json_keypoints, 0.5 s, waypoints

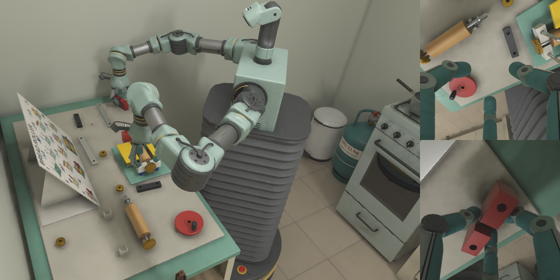R 651 -161 857, 0 0 -100, -50 -87 0, 25, tips 0 -21 147, 16 11 147, -16 11 147. L 339 379 1042, 0 0 -100, 66 -75 0, 54, tips 0 35 146, 30 -18 146, -30 -17 146. Base. Camera 30 1206 1847, 10 -77 -63, -98 -20 9
{"right": {"points": [651.3, -160.9, 976.6, 662.2, -142.1, 856.5, 640.0, -180.9, 856.7], "thumb": [0.0, -21.4, 147.5], "index": [16.4, 11.2, 147.0], "middle": [-16.5, 11.1, 147.3]}, "left": {"points": [339.4, 379.0, 1162.1, 363.8, 351.1, 1042.1, 314.8, 406.7, 1042.1], "thumb": [0.0, 35.1, 146.4], "index": [30.3, -17.6, 146.4], "middle": [-30.4, -17.5, 146.4]}, "base": [0.0, 0.0, 0.000]}

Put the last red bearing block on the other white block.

{"right": {"points": [507.0, -153.9, 1101.9, 514.3, -141.6, 981.9, 499.5, -167.4, 982.0], "thumb": [0.0, -4.3, 140.1], "index": [9.2, 0.0, 142.2], "middle": [-10.2, 0.1, 142.5]}, "left": {"points": [339.4, 379.1, 1161.8, 363.9, 351.1, 1041.8, 314.6, 407.1, 1041.8], "thumb": [0.0, 35.5, 146.1], "index": [30.4, -17.6, 146.3], "middle": [-30.5, -17.5, 146.3]}}
